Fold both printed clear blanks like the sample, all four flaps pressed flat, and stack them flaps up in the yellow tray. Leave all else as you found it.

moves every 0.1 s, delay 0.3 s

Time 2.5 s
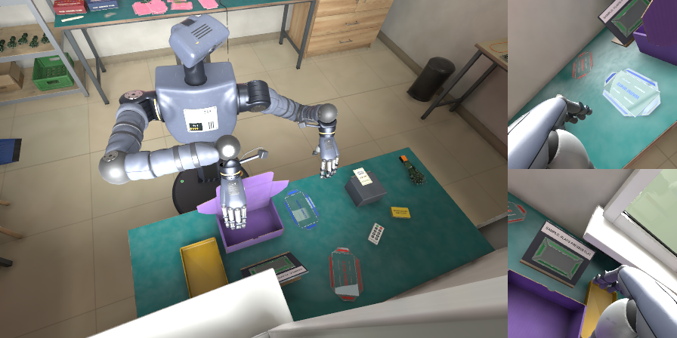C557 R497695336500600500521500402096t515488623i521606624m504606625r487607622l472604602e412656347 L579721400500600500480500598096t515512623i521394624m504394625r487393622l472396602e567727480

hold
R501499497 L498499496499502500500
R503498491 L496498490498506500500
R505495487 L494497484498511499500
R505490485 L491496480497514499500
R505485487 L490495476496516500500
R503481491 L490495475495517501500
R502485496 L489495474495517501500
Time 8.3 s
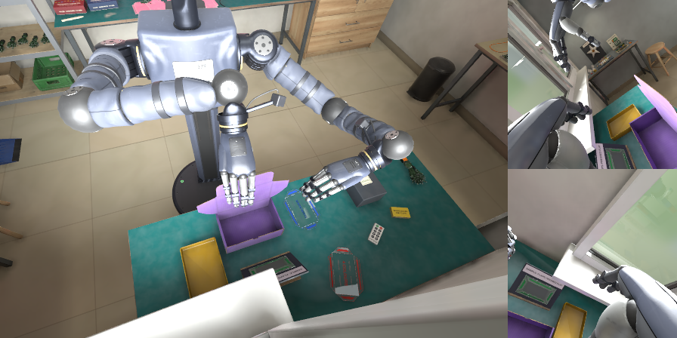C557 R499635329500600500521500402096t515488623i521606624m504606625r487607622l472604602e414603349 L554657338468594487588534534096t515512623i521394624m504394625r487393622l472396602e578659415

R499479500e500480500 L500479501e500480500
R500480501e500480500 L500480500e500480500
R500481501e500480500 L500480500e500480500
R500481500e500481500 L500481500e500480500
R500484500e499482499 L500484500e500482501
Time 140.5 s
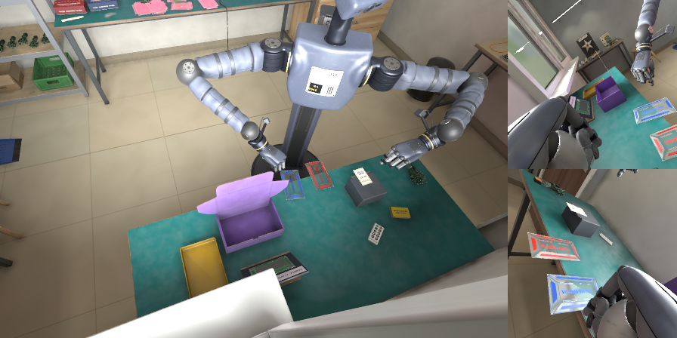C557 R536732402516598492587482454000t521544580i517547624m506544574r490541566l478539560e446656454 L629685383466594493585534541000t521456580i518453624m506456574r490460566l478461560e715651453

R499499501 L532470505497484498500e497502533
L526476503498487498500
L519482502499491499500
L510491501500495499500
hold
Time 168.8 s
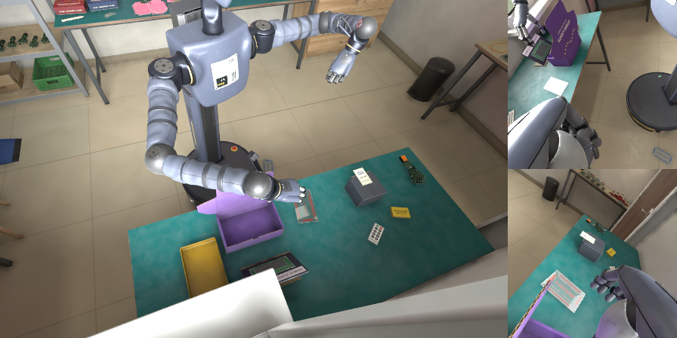C557 R534694349503599511595494530085t515496624i522596626m505596626r488579619l473588609e438663360 L586672478494595532551475582000t521456580i518452625m506456574r490460566l478461560e587652551

Rl499501478
Rl500502494
Rr500500498l500501497
Rl501500498 Li499499500
Lt499499509i499490503m500500505
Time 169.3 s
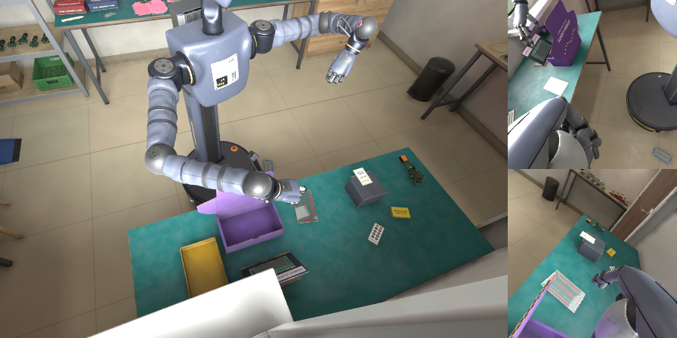C557 R534694349503599511595493530096t515488623i524606624m506606626r490540567l478539562e438663360 L586672478494595532551475582000t521456580i518452625m506456574r490460566l478461560e587652551

Rl501500499 Lt497508530i500474505m499496523
Lt495533542i503456503m499474543
Lt495552532i504457499m500449543l501500500
Lt497544513i505470496m501443525
Lt499526500i504483496m501468507
Lt499511498m501484500
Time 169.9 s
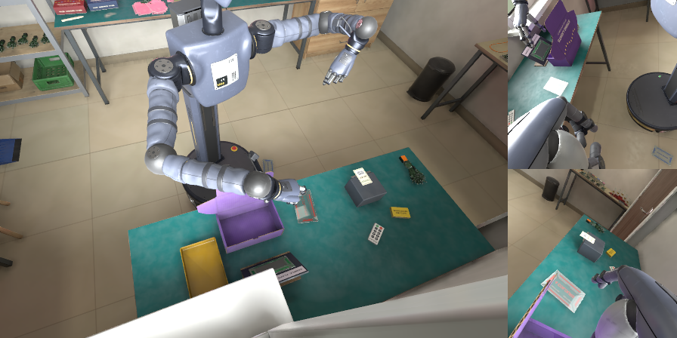C557 R534694349503599511595493530096t515488623i524606624m506606626r490540566l479539560e438663360 L586672478494595532551475582029t517475619i519418629m505443611r490460566l478461560e587652551

Lm500494499
hold
R500500501499499500500t500510501i500495501m500496499 Lt500498501i500502501m500501500
R504500503496495501500t500517501i500488501m500489499 Lm500502500
R508500506493490502500t500515501i500488501m500488500
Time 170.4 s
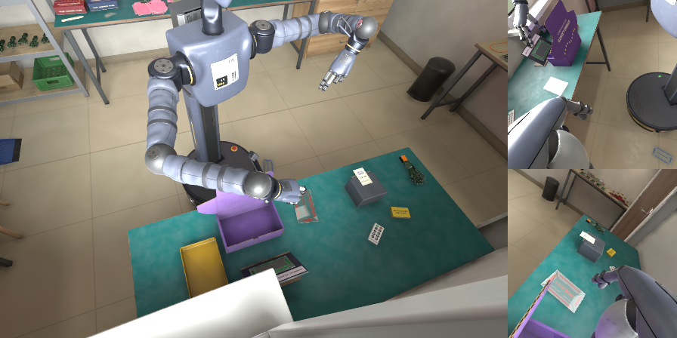C557 R534694349503599511595493530096t515488623i524606624m506606626r490540566l479539560e438663360 L586672478494595532551475582096t515512623i523394624m506394626r490460566l479461560e587652551

R513501509490486503500t500513500i500492499m500487500
R515502511488483503500t500514500i500492499m500487500
R515501513486481503500t500514500i500490499m500488500
R514501513485480503500t500513500i500489500m500488500
R514502513485480503500t500510500i500488500m500488500
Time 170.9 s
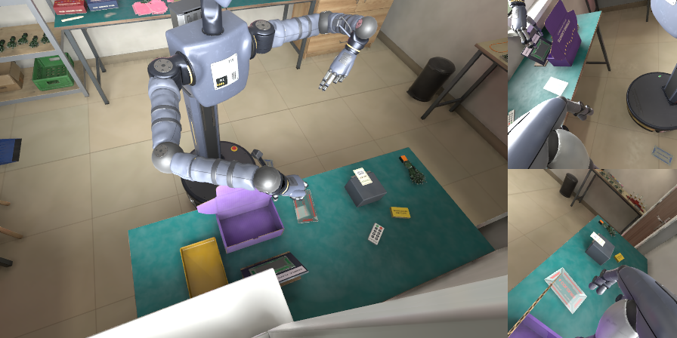C557 R538694351499600499589501545068t515507624i524591626m506590625r490540566l479539560e443661361 L586672478495595532551475582096t515510624i523396625m506396625r490460566l479461560e587652551

R514502513485480502500t500503500i500488500m500489500
R512503513485481502500t500502500i500493500m500495500
R511504513484481502500t500502500i500495500m500496500e514493505 L499501498
R511504513484480501500t500502500i500499500m500499500e510491504 L498506490499498499500
R510504514485480500500t500507498i500497499m500496499r500500498l500500498e509494504 L496511480497495499500e503503494
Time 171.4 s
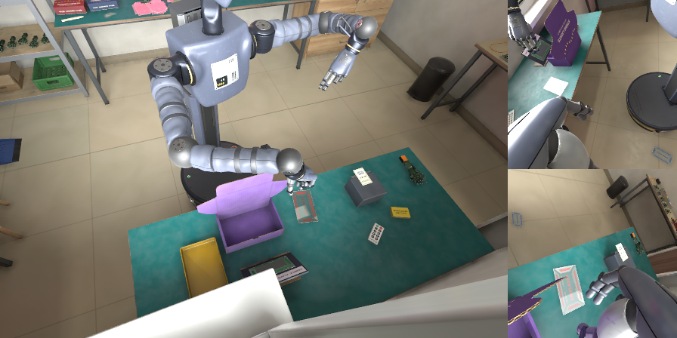C557 R546695357500596471566521572034t515523624i524573625m506571625r490540566l479539560e455658364 L586672478495595532551475582096t515510624i523396625m506396625r490460566l479461560e587652551

R509506514485481500500t500502500i500498500m500499500r501500500l500500499 L495516471496493499500
R508507515485481500500t500506499i500497500m500497500r500500499l500500499 L494520465495492498500
R507510517484480500500t500499500i500501500m500500501r500500501l500500501 L493523462495492497500
R507510519484481500500t500497500i500501500m500501500 L492523460494492497500
R506513523484482500500t500496501m500502500 L492523459494492498500
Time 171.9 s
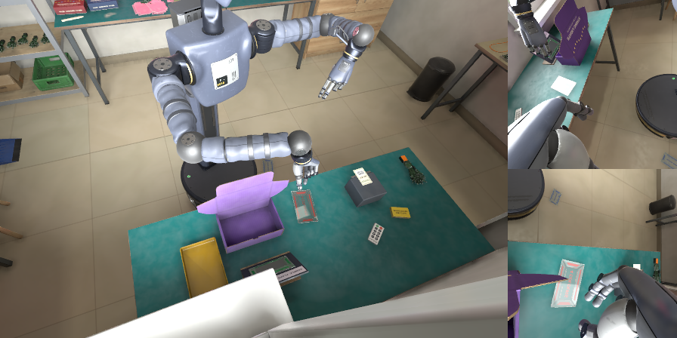C557 R552697363514584447538545581026t515527624i524569625m506568625r490540565l479539559e461654366 L584677469494596528544478587096t515510624i523396625m506396625r490460566l479461560e589653548

R506517527483482500500 L493523459494492498500
R505522532482482500500 L493524459495492498500
R503527535482483500500 L492524459495492498500
R500532536482483501500 L492524459495493498500e505509474
R497536536482483501500e516509510 L493523459495494498500
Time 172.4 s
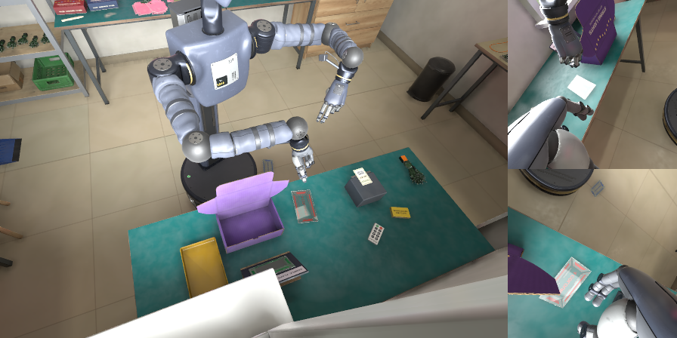C557 R556704375535564432510570571029t515525624i524569625m506569625r490540566l478539560e465655368 L581690446494598518529485594096t515510624i523396625m506396625r490460566l479461560e592658538

R494540535481484500500e517513512 L493523459496494498500
R492543534481485499500e518516514 L493524459496494498500
R489546532480487498500e519522517 L493524458496495498500
R487547529479488496500e518529520 L493524458497495498500
R486545526480490494500e514538522 L493523459497496499500
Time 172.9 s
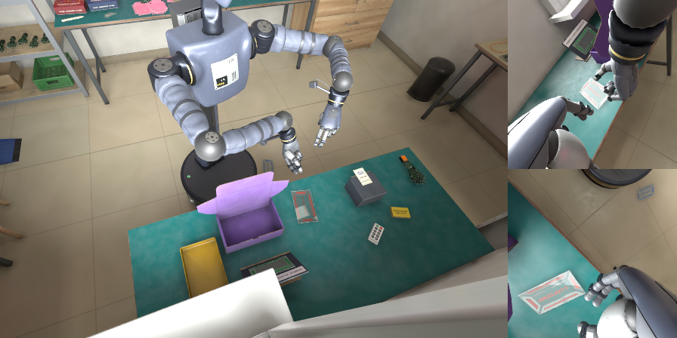C557 R556722394557539428492590543029t515525624i524569625m506569625r490540566l478539560e473661373 L576703424496599510518491598096t515510624i523396625m506396625r490460566l479461560e595664522

R486541522482493492500e505547521 L493523459497497499500
R489533517486495493500e497547518 L493524458498497499500
R492523512490497494500e493537514 L493524458498497499500
R496511505e495519507 L492524459
R498503502 L493524459499499499500
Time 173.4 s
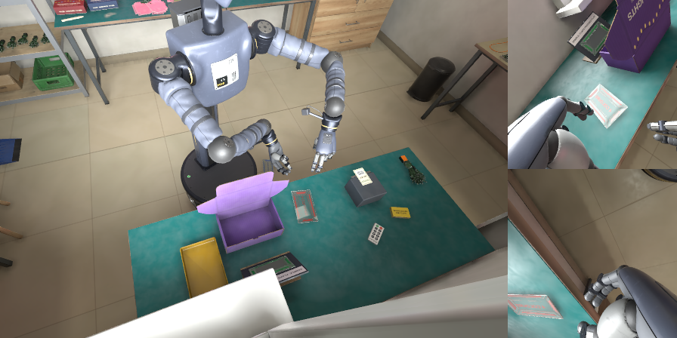C557 R550745408572507431496600507029t515525624i524569625m506569625r490540566l478539560e480678383 L573715402497600505510496599096t515510624i523396625m506396625r490460566l479461560e593671504

R500500500 L493525459499498499500
L493525460498497499500
L494523462497496498500
L495522467496495498500
L496520476497495498500
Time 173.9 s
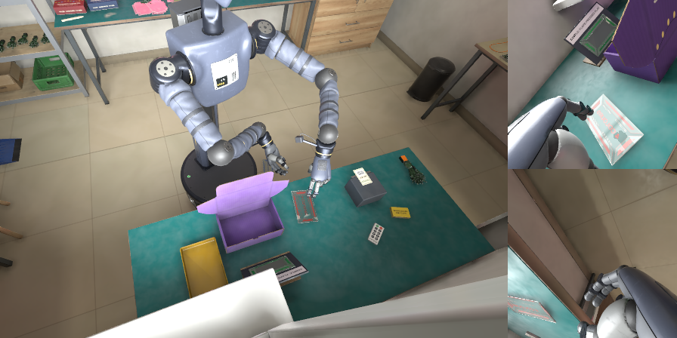C557 R548749410573500432500600500029t515525624i524569625m506569625r490540566l478539560e478688387 L569729379497600503507497600096t515510624i523396625m506396625r490460566l479461560e586677483

L497516485498496499500
L499508493
L500503498
hold
hold
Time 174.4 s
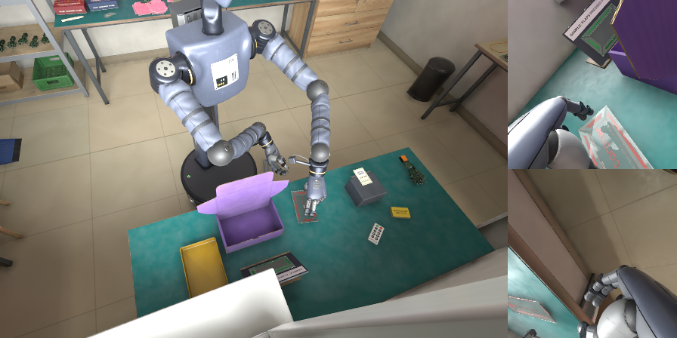C557 R548749410573500432500600501029t515525624i524569625m506569625r490540566l478539560e478688387 L566739366499600499499501600096t515510624i523396625m506396625r490460566l479461560e576683470

L500509500
L500518501
L499518501
L500511500
L500507500
L500504500
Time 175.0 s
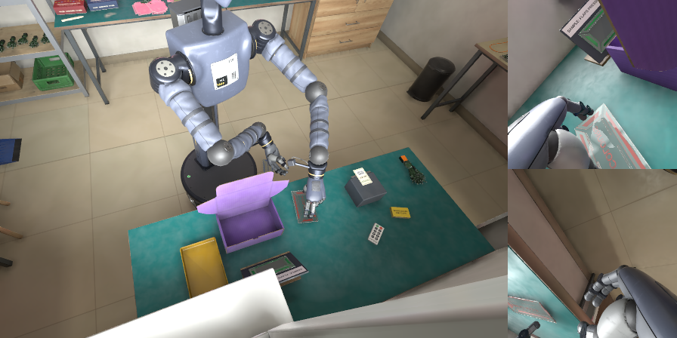C557 R548749410573500432500600501029t515525624i524569625m506569625r490540566l478539560e478688387 L566743366499600498499502600096t515510624i523396625m506396625r490460566l479461560e575685469

L500502501500503499500
L501500503500507500500
L501500505500511500500e504496503
L501500507500514500500
L501500508500516500500
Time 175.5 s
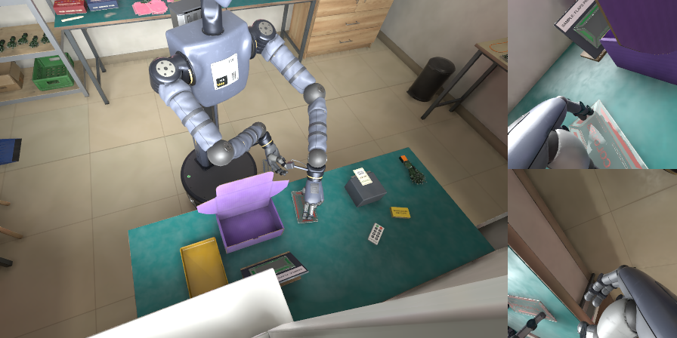C557 R548749410573500432500600501029t515525624i524569625m506569625r490540566l478539560e478688387 L566747366500600498501502600096t515510624i523396625m506396625r490460566l479461560e574687469

L500500509500518500500
L500500508500519500500
L500500508500519500500
L500500508500519500500
L500499508500519500500
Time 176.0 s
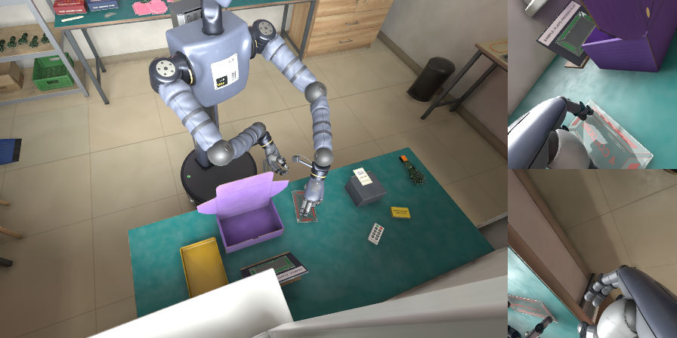C557 R548749410573500432500600501029t515525624i524569625m506569625r490540566l478539560e478688387 L566747369500600498527502596096t515510624i523396625m506396625r490460566l479461560e575686471

L500500509500518500500
L500500509500518500500
L501500509500519500500
L501500508500519500500
L500500508500518500500
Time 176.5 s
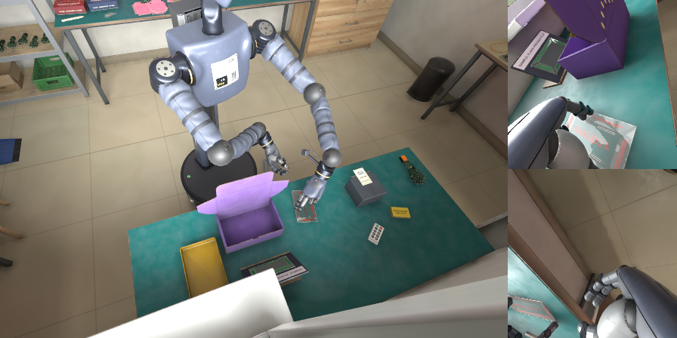C557 R548749410573500432500600501029t515525624i524569625m506569625r490540566l478539560e478688387 L566747374499600498558502581096t515510624i523396625m506396625r490460566l479461560e574687470

L500499508500518500500
L501499508500519500500
L501500509501519500500
L500500510501518499500
L499500511500517499500
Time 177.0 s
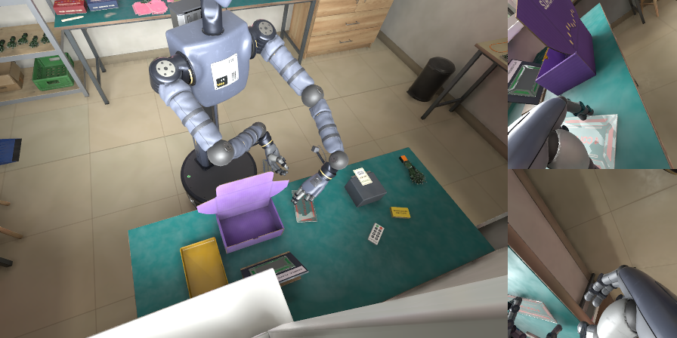C557 R548749410573500432500600501029t515525624i524569625m506569625r490540566l478539560e478688387 L567747378498600498582502557096t515510624i523396625m506396625r490460566l479461560e570686465

L497500517500514500500
L495500522500510500500e516504518
L495500524500506500500
L494499522
L494499517
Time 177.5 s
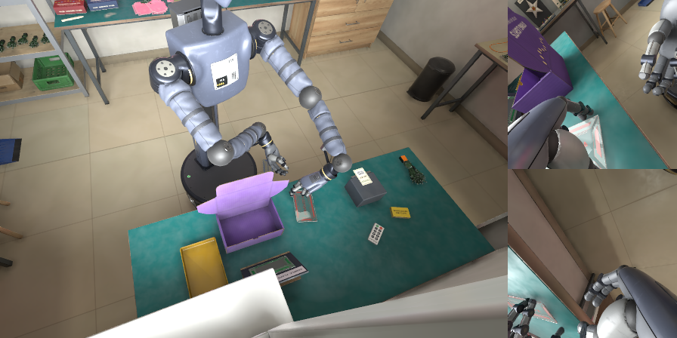C557 R548749410573500432500600501029t515525624i524569625m506569625r490540566l478539560e478688387 L566747384499600499596502528096t515510624i523396625m506396625r490460566l479461560e568684461

L495499511
L497497506
L499493502
L500484500
L500478500
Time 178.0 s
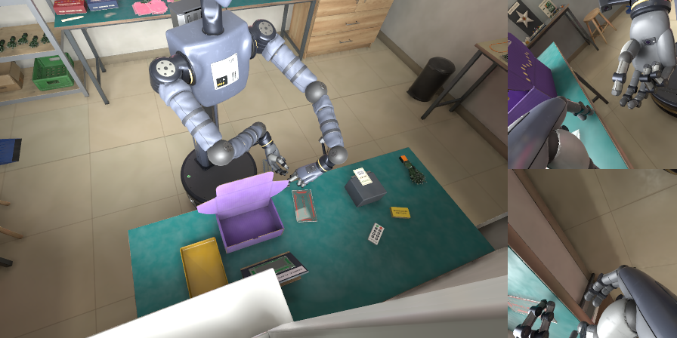C557 R548749410573500432500600500029t515525624i524569625m506569625r490540566l478539560e478688387 L564746394499600499597502522096t515510624i523396625m506396625r490460566l479461560e576687473

L500484500
hold
hold
hold
hold
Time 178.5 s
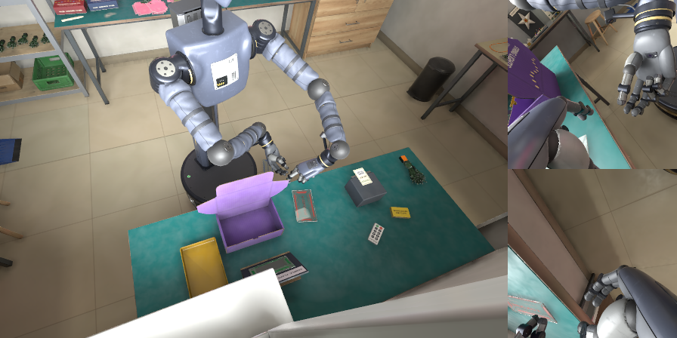C557 R548749410573500432500600500029t515525624i524569625m506569625r490540566l478539560e478688387 L563739395499600499597502523096t515510624i523396625m506396625r490460566l479461560e578684474

hold
L499500500
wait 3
R486500513e489518502 L501502491498498499500t500503499i500498499m500498500
R474500524e479533505 L503504480496496499500
R478500519e484525505 L504505470494494498500
Re494509503 L504506464492493498500
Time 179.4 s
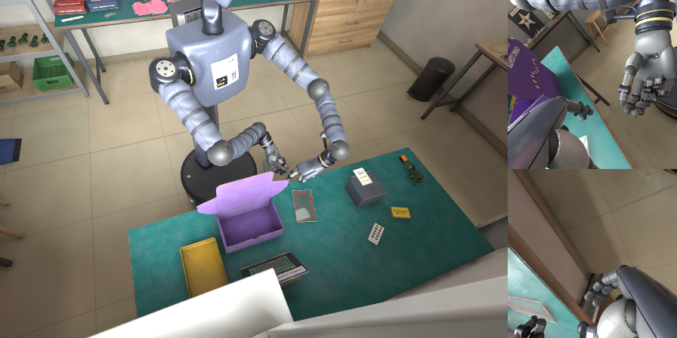C557 R548749410573500432500600501029t515525624i524569625m506569625r490540566l478539560e478688387 L563739395498600499597502523096t515510624i523396625m506396625r490460566l479461560e578684474

L504506469493494498500
L504505478495495499500
L502502489
hold
L500499500
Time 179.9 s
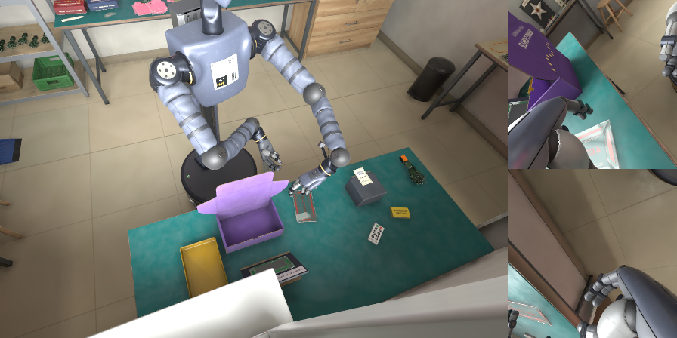C557 R541749417573500432500600501029t515525624i524569625m506569625r490540566l478539560e472697388 L565742380502599489595502532096t515512623i523394624m506394625r490460566l479461560e572684465

hold
hold
hold
L500507499
L500515499
L499515499
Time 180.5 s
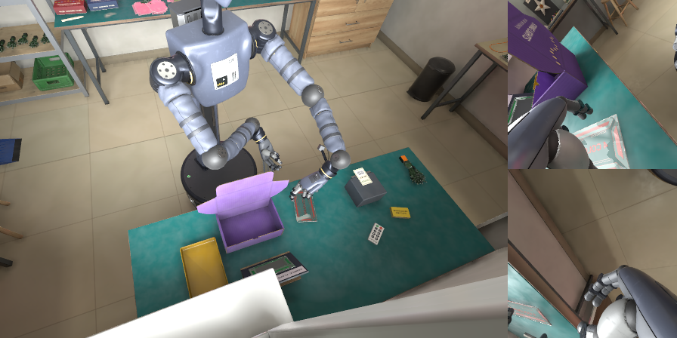C557 R541749417573500432500600501029t515525624i524569625m506569625r490540566l478539560e473697388 L566742377502599487594502534096t515512623i523394624m506394625r490460566l479461560e570684463

L499509500
hold
L500501501
hold
hold
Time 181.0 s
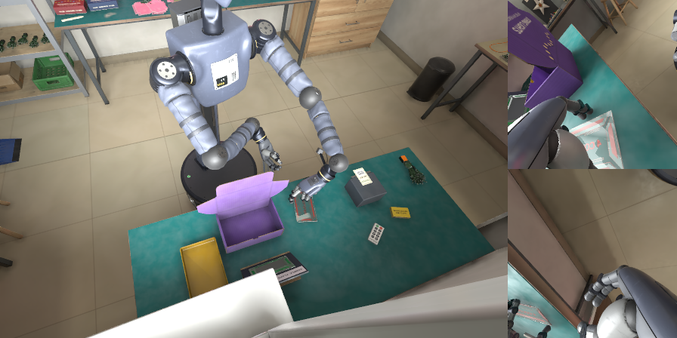C557 R541749417573500432500600501029t515525624i524569625m506569625r490540566l478539560e473697388 L566748376502599487594503534096t515512623i523394624m506394625r490460566l479461560e568685462

Lt500490502i500513502m500508500
Lt500486502i500515502m500512500
Lt500486501i500507501m500512500
Lt500493501i500504500m500505500
Lt501503501i500501500m500499500r500500499l500500499
Lt501503500m500499500r500500497l500499498
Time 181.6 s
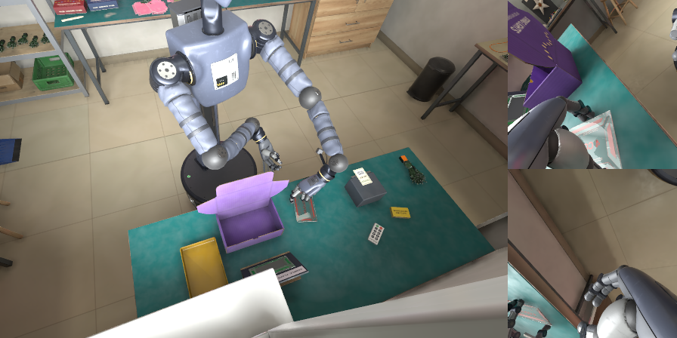C557 R541749417573500432500600501029t515525624i524569625m506569625r490540566l478539560e473697388 L566748377502599486594502534088t515506624i523404626m506401625r490460566l479461560e568686462

L500501500t501500500i500501500m500501500l501500497
L500499500m500501500r500500497l501500497
L500497500r500500497l500499498
L500495500m500501500r500499498
L500495500l500499499
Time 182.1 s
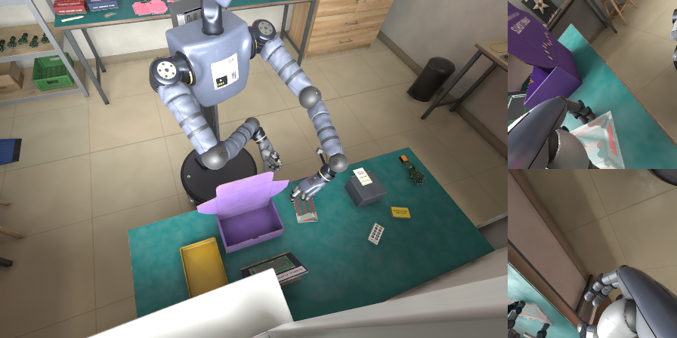C557 R541749417573500432500600500029t515525624i524569625m506569625r490540566l478539560e473697388 L566748377503599487594502534083t514503625i523407626m506405625r490460564l479461558e568685462

hold
Lt500498499i501502500m500503500r500501505l501501504
Lt500502499i501500500m500501500
Lt500501500i500501500m500502500r500500502l500500502
Lt500499499r500500501l500500501
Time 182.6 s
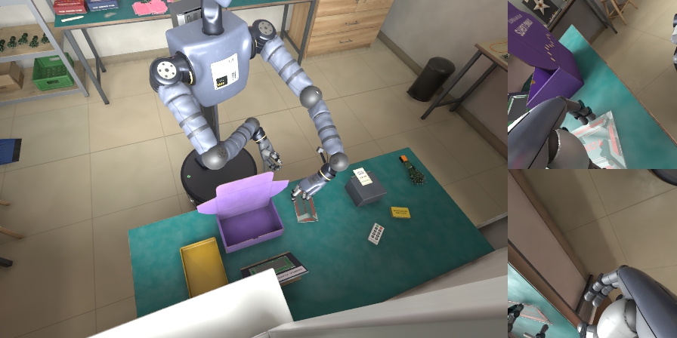C557 R541749417573500432500600501029t515525624i524569625m506569625r490540566l478539560e473697388 L566746377502599487594502534080t515502626i523408626m506406625r490459561l478460555e569685462

Lt500498499
Lt500499499
Lt500497500
Lt500508500i500489500m500489500
Lt500512499i500488500m500485500
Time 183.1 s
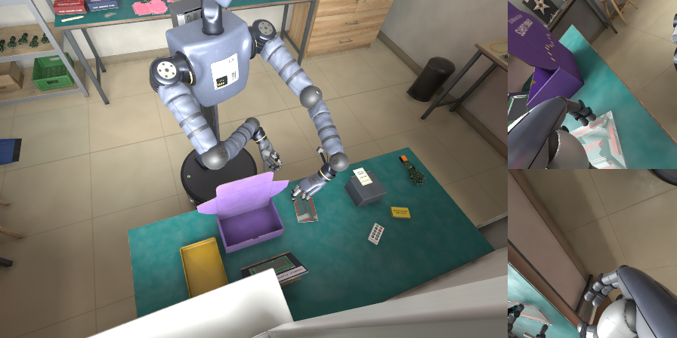C557 R541749417573500432500600501029t515525624i524569625m506569625r490540566l478539560e473697388 L566746377502599487594502534077t515500625i524409626m506409625r490460566l479461559e568685462

hold
Li500496499
Li500496499
hold
hold
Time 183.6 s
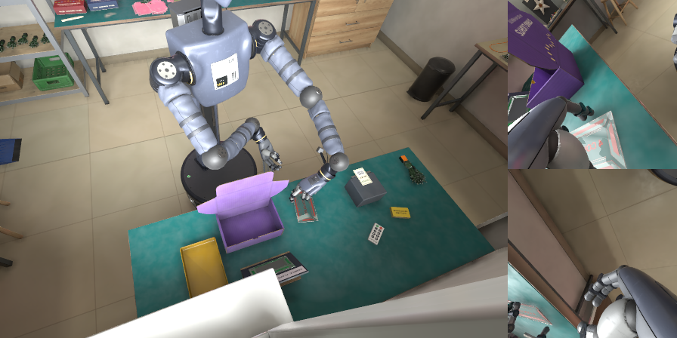C557 R541749417573500432500600501029t515525624i524569625m506569625r490540566l478539560e473697388 L566746377502599487594502534096t515510624i524398626m506395626r490460566l479461560e568685462

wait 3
L499501500
L498503501502500500500
L498505502
L499506501501500500500
L500505501
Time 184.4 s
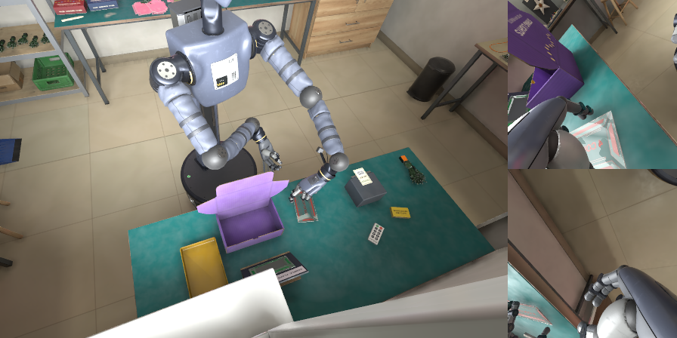C557 R541749417573500432500600501029t515525624i524569625m506569625r490540566l478539560e473697388 L565746377502599487594502534096t515512623i523396625m506394625r490460566l479461560e568685462

L500502500
hold
L500502500
R500500500 Li500498499m501499500
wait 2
Li501496499
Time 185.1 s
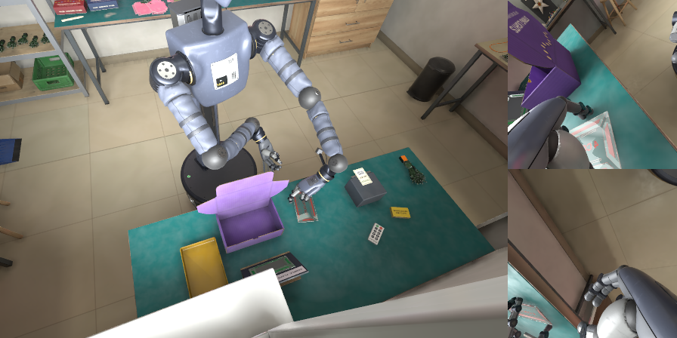C557 R541749417573500432500600500029t515525624i524569625m506569625r490540566l478539560e473697388 L565748377502599488594502534096t515512623i523396625m506394625r490460566l479461560e567686461

hold
Li501496499
Lt500490502i500506501m500506500
L500501500t500484502i500513502m500512500
L500500500t500485501i500512501m500512500
Lt500494500i500508499m500511500
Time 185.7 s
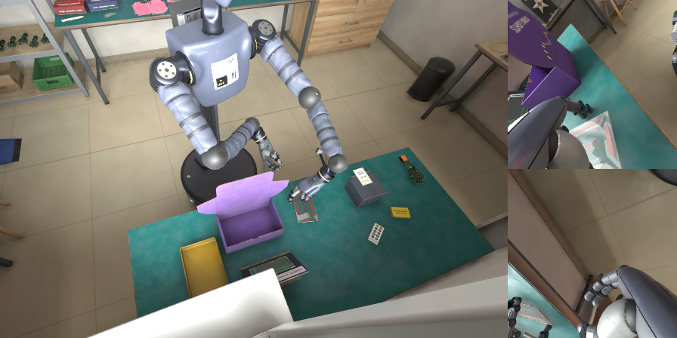C557 R541748417573500432500600500029t515525624i524569625m506569625r490540566l478539560e473697388 L565748377502599488594502534096t515512623i524393624m506394625r490460566l479461560e567686461

Li500496499m500501500
Lt500496501i500497501m500499500r500500498l500500498
Lt500494501i500498501m500501500r500500497
Lt501490501i499505500m500505500l501500497
Lr500500497
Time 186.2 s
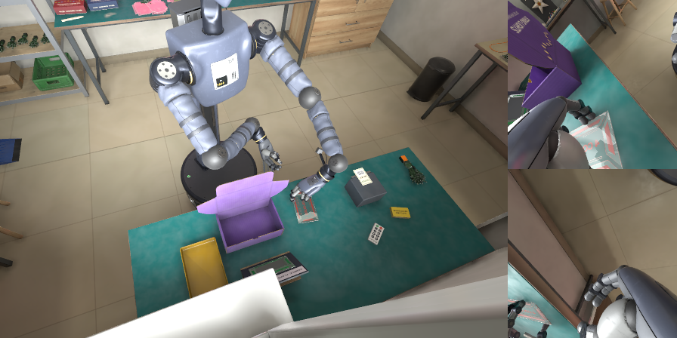C557 R541748417573500432500600500029t515525624i524569625m506569625r490540566l478539560e473697388 L565748377502599488594502534081t515502624i524405625m506406625r490460566l479461560e567685461

L500502500500499501500i500503500r500500497l501499498
L499502501500496501500m500505500r500500497l500500498
L498502502500492500500i500502500r500500497l500500498
L498502502501489500500t501492500l500500498e511504517
L498502502501486500500i500503500m500503500r499499498l500499498
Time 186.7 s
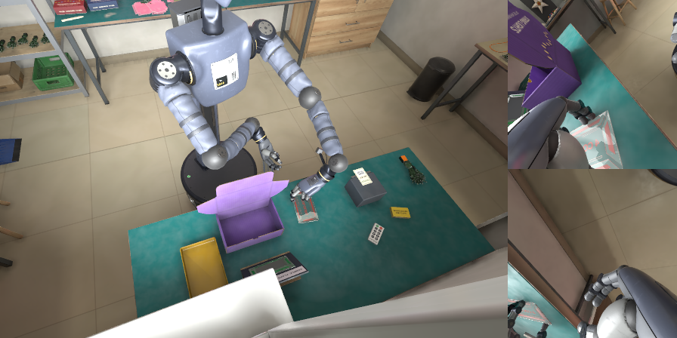C557 R541748417573500432500600500029t515525624i524569625m506569625r490540566l478539560e473697388 L565748377502599489594502535079t514500624i523406626m507406625r490460562l479461556e567685461

L497502503500483500500t502494500i500503500m500503500
L497502503500481500500i500504500l500499499
L497502503500481501500m500503500r500499500
L497502503500481500500t502499500i500501500m500502500r500499501l500500501
L496502503500481500500t502500500r500500502l501501502
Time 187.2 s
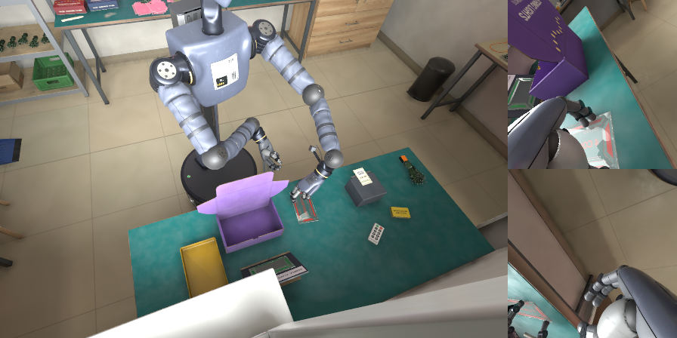C557 R541748417573500432500600501029t515525624i524569625m506569625r490540566l478539560e473697388 L564747378505599490584501554067t514492624i524409626m506412625r490459558l479460553e573688470

L496502503500481500500m500499500r500500503l501501503e509499515
L497502503500481500500t501500500r500500503e508497512
L497502502500481500500t501501500r500500503l500500502
L497502502500481500500l500500502
L497502502500482500500t501499500m500501500r500501502
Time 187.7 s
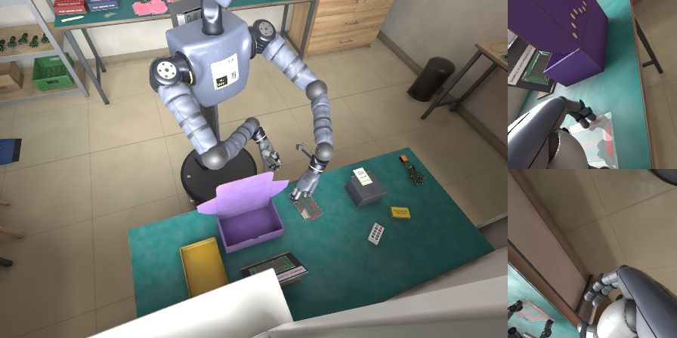C557 R541748417573500432500600500029t515525624i524569625m506569625r490540566l478539560e473697388 L563747379508599492561501579066t514492624i524410626m506414625r490459560l479460555e578689479

L497502503500481500500l500501502
L498502502500481500500t502499500
L498502502500481500500r500500501
L497502502500481500500
L497502502500481500500
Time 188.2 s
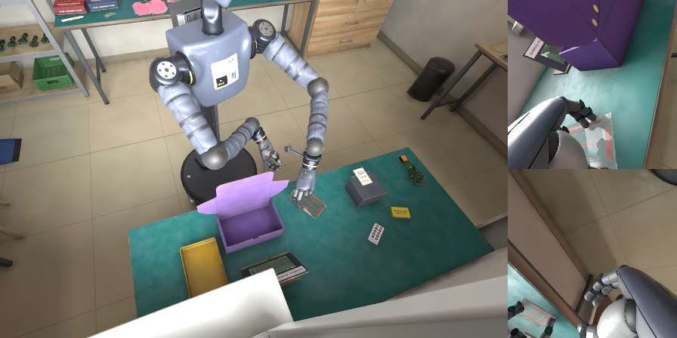C557 R541748417573500432500600500029t515525624i524569625m506569625r490540566l478539560e473697388 L561748381510599495531502595066t513493624i524410626m506414625r490460564l478461558e580689483

L498502501500481500500
L498502501500481500500
L498502501500481499500e493507495
L498502502500481499500
L498502502500481500500
